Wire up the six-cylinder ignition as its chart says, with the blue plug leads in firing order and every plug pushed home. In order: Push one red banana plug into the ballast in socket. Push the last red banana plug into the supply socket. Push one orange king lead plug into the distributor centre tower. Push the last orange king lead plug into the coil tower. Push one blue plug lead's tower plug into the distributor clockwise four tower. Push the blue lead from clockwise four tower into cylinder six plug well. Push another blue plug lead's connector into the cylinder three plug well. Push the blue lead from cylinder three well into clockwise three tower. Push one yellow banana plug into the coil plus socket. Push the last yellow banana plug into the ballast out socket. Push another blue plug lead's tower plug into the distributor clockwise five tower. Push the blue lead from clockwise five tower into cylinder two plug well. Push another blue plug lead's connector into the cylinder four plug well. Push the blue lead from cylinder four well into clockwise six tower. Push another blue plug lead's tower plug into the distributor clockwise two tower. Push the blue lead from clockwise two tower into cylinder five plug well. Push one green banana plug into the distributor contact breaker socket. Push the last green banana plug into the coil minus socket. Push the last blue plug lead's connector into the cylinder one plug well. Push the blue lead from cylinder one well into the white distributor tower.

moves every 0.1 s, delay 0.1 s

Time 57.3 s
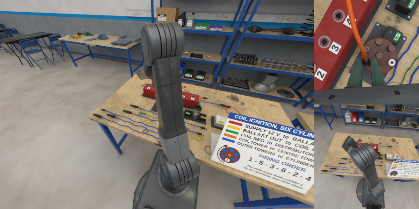C545 R513629409542590510524500403014e503521330 E522544

R509519483502494486500
R505519489502495488500
R502517494502495491500
R501510498501497495500
hold
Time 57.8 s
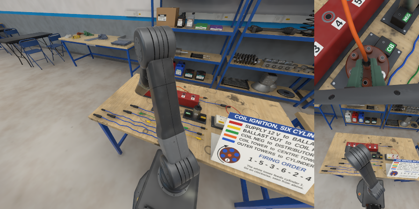C545 R516638404557580518533497406014e498524333 E522544

R501499499
hold
R501500499501500500500
R501504499502500500500
R500508499
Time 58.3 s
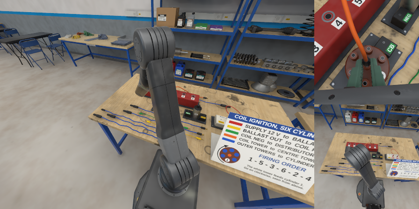C545 R516639404557580519533499406014e498524334 E522544

R500509499501501500500
R501509499
hold
R501501499
hold
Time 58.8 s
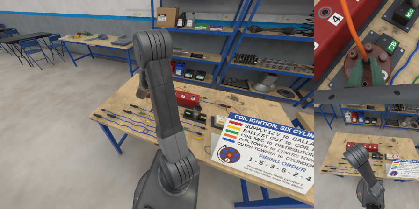C545 R515642404557580519532499405014e497526336 E522544

hold
R501505499
R501509499
R501512499
R501512499
R501510499
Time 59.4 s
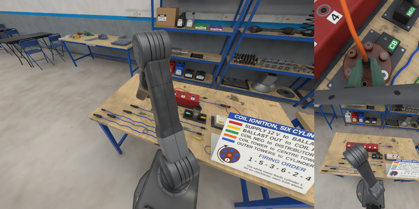C545 R515645404558579519532500405014e496528338 E522544

R501508499
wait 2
R501504499500500501500
R501500499500500500515
R501499499500500500508
hold
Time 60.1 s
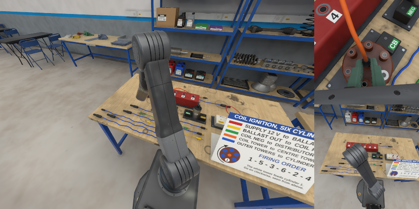C545 R515645404559578520532500405014e495528338 E522544

hold
hold
R501499499
R500497499
R493487496501501501500
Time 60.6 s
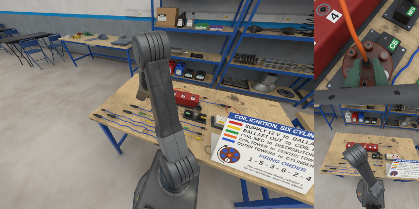C545 R516645404559579520532500405022e496527337 E522544

R487474495
R490461497502503502500
R499455501504505502500
R515457507507507503500
R530464513508507503500
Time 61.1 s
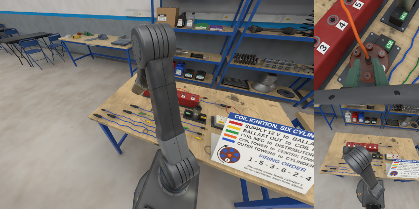C545 R513627404557579521527506404022e501520326 E522544

R540474517508506503500
R544483519508506503508
R546490519508506502500
R548495519507505501500
R548501519505505501500
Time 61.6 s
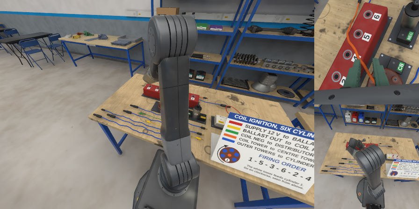C545 R535616414555579525514521403022e512518326 E522544

R548506519503505501500
R548510519501504501500
R547512518500504501500
R546515517498504500500
R545518516497504500500
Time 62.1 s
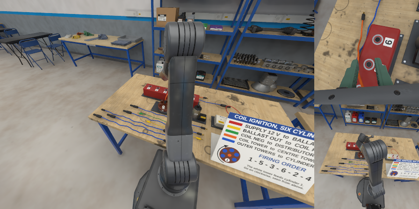C545 R561621425555580522505524403030e521524339 E522544

R544520516496505501500
R544520516495505501500
R543522515494504501500
R542523514493504501500
R539522513492504501500
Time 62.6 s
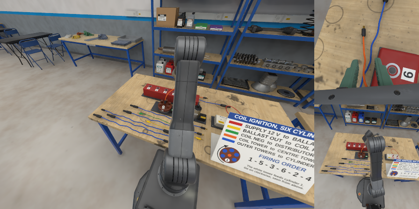C545 R585633434555583509496514401030e532538356 E522544

R536522512492504501500
R531519510494504502500
R525515507495503502500
R514507504
R504502501
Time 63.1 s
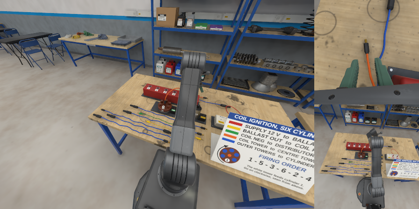C545 R601643440553585495489500401030e540553367 E522544

R500499499500500500500
hold
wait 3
R499499499
hold
R499499499
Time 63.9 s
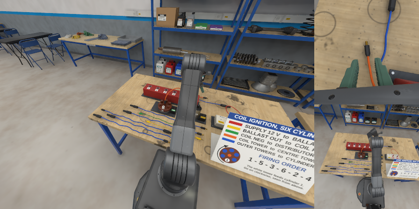C545 R602643441552585495489500401030e541553367 E522544

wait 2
R505509498500500502500
R511519497500499504500
R515526497501498505500
R516527497501498505500
R515527497
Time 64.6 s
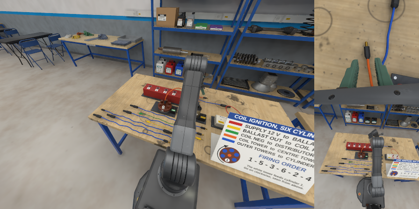C545 R606652440548588496491500400030e546558370 E522544

R513524497500499501500
R509518497
R507512498
R504506498
R501501499
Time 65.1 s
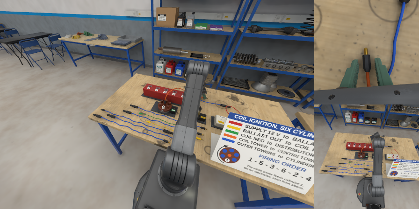C545 R612663439546589496492500400030e549563372 E522544

hold
hold
R499499499500500500471
hold
hold
hold
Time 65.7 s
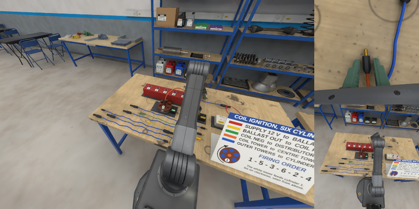C545 R612663439546589496492500400014e549563372 E522544

hold
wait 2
R498495499
R496490500
R492483500
R491480500
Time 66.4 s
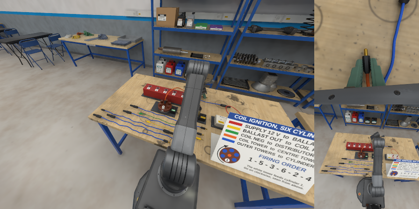C545 R610659439546589496492500400014e548560371 E522544

R494486499
hold
hold
R499499500
hold
hold
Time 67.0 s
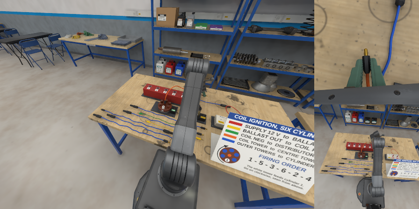C545 R609656440546589496492500400014e547559370 E522544

R500499498501500501500
R499498496501502507500
R497496492502503513500
R493492486503503517500
R489488479504503518500
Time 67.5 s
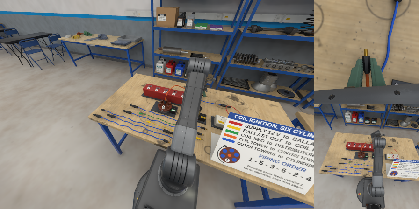C545 R608655437534594497489501401014e550555366 E522544

R485485474505504518500
R483484471505504518500
R480483469505503517500
R478483468505503517500
R477482468504503518500
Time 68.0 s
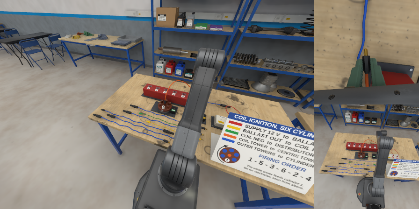C545 R599647423502600505482505402014e552540352 E522544

R477482468504503518500
R477482468504503518500
R477481467504502518500
R477481468504502518500
R477481469503503518500
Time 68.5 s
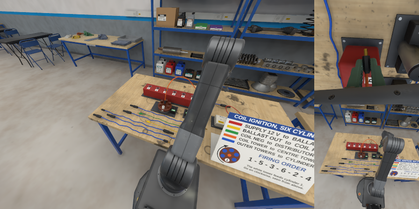C545 R587637406470594514475506403014e554529337 E522544

R479481471503503518500
R481481472503503518500
R483482473503503519500
R484483475503503519500
R488486479504503518500
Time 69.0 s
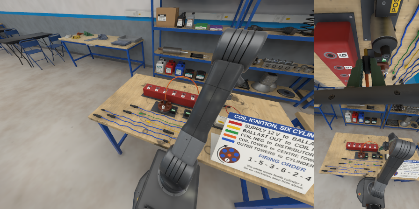C545 R577627391441578522468502405014e557524327 E522544

R491489483504502516500
R495493489504502514500
R497496495504501512500
R499498498
R499499499501500502500
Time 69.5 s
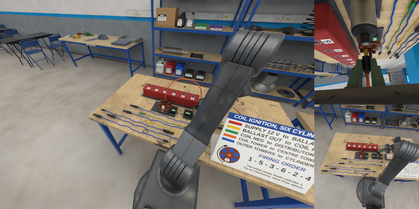C545 R574623385424558529464500407014e563526325 E522544

hold
hold
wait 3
R498500499
hold
hold
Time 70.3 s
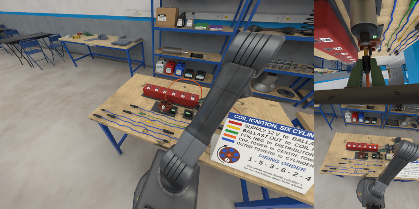C545 R573623385424558529464500407014e563526325 E522544

hold
R500504499499500500500
R500508498
R500510498
R499509499500500499500
R499505499
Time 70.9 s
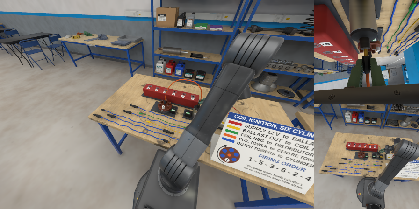C545 R574627385424558529464499407014e564527327 E522544

hold
hold
R499505499
R499510499
R499512499
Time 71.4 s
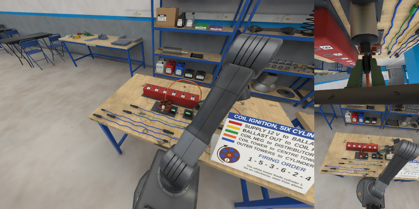C545 R574629385424558529464500407014e565528328 E522544

R499514499
hold
R499512499
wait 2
R499513499
R499514499
hold
R499515499
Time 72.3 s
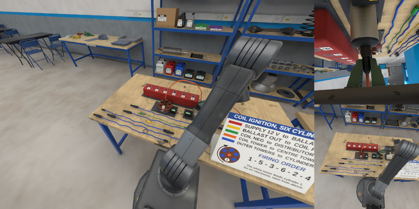C545 R575630385423556530464501407014e567530329 E522544

hold
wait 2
R499516499
R499517499
hold
hold
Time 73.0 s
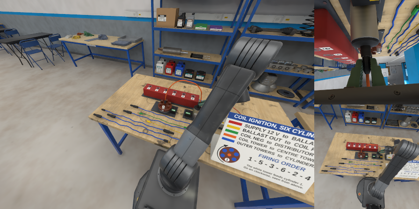C545 R575630385422555531464501407014e568530329 E522544

hold
R499508499498500498500
R499501499499500500514
R499499499500500500508
hold
hold
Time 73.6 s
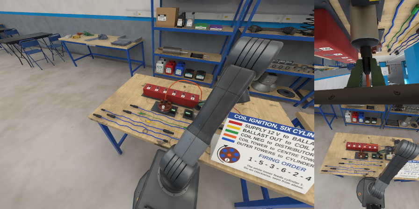C545 R574630384422554531464500407014e567529328 E522544

hold
R499499499
R501498500
R509493503500499500500
R516486508500497500500
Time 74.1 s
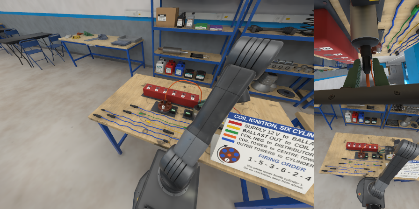C545 R575629385422555530464500407022e568530328 E522544

R509481521500495499500
R495480534500494500500
R481482539500494500500
R475485538500495500500
R472487538501496500500
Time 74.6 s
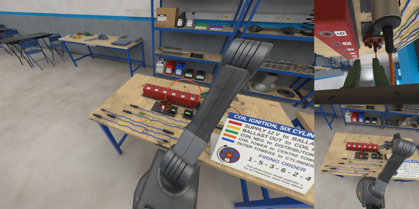C545 R574620400420555522473500404022e564532335 E522544

R472490539501496500508
R472494540500497500500
R473496540500497500500
R474498540501497500500
R475500541501497500500
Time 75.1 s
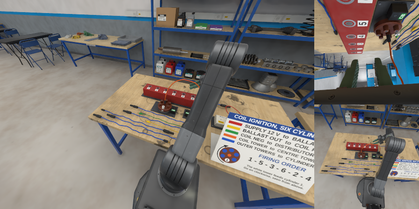C545 R559616422418556516481500402030e557538347 E522544

R476504542503497499500
R477507542506497499500
R478511542508497498500
R480515541509498498500
R482521539506498498500
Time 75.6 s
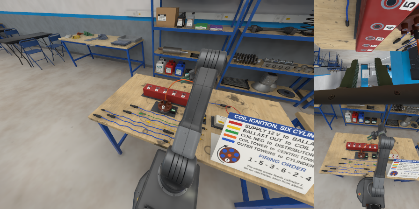C545 R546620445419556515487509401030e553549361 E522544

R484526536501498498500
R483532531495498499500
R483535524491498500500
R483537517492499500500
R483537510495500500500
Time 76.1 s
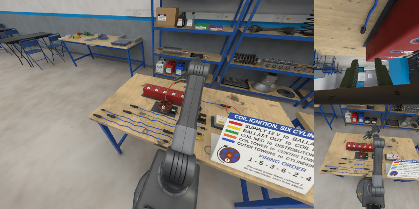C545 R536636462419558508492503400030e549571376 E522544

R484533505498500500500
R487527501
R493515500
R498504499
hold
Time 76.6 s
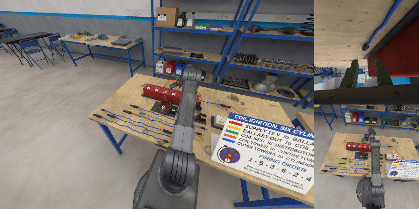C545 R530650464419559506492500400030e547578380 E522544

hold
hold
hold
R501499499
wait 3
R492505500500498500500
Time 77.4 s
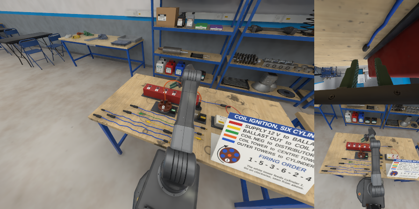C545 R530650464419559506492500400030e547577380 E522544

R483511502500496500500
R477516502500495501500
R476517502500495501500
R476516501500497501500
R478515500
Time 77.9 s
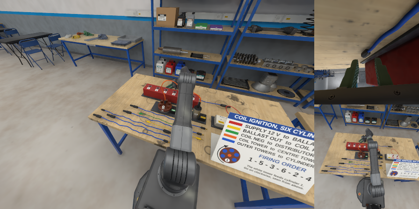C545 R519658465418558499500499400030e541585383 E522544

R484511499
R489507499
R494503499
hold
hold
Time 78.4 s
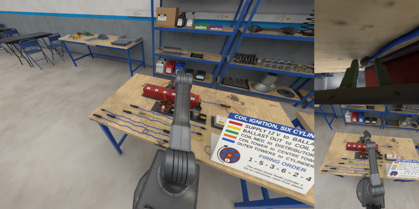C545 R513662466418557500500499400030e538586384 E522544

hold
R501499499500500500471
hold
R500499499
hold
hold
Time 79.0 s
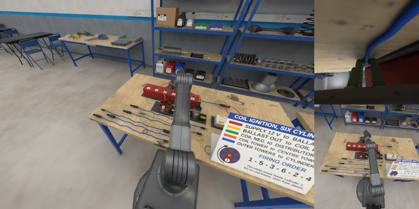C545 R513662466418557500500499400014e539586384 E522544

hold
R501497499
R502493499
R503486498
R504479497
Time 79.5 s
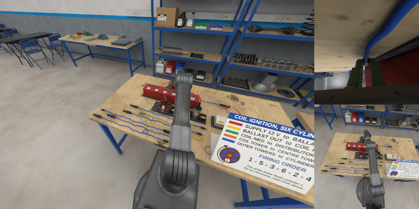C545 R514659465418557500500499400014e539584384 E522544

R504480497
R503489498
hold
R500499499
hold
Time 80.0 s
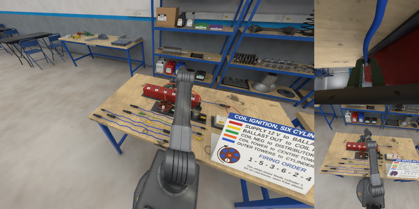C545 R515655465418557500500499400014e539581383 E522544

R500489498501501499500
R501471497501502498500
R502457494500504494500
R504453490499505490500
R505455484498506487500
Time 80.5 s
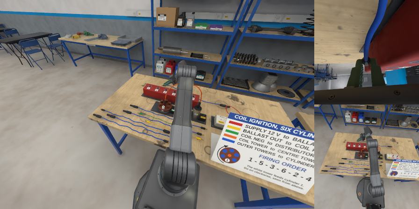C545 R516639463423564504494500400014e537565376 E522544

R506460480497506485500
R506464477497506484500
R505469474496506484500
R503474472495506483500
R501479472495505483500
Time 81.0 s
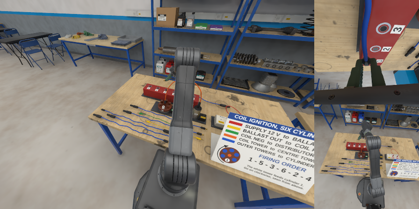C545 R519621451446584508482497402014e529541360 E522544

R500483472494505483500
R499488473494505482500
R496493473494505482500
R495497474493504482500
R494501475493504482500
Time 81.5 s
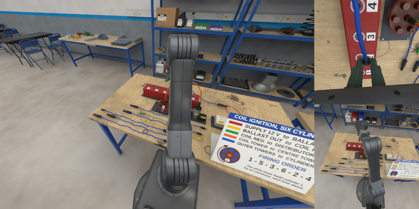C545 R518615436477597501471495404014e520530347 E522544

R494506476494504482500
R494509478494503482500
R494512479494502482500
R495516480495501482500
R497518481495500482500
